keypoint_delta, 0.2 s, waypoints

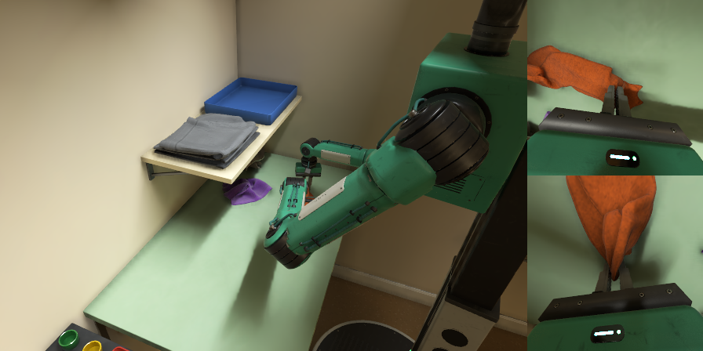R 213 932 1277, 0 100 0, -100 0 0, 14. L 140 892 990, 10 97 23, -36 25 -90, 4. Base. Camera 953, 1 56 83, 100 -2 0

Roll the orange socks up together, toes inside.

R500500500 L498500497499501496502499504 B500500500
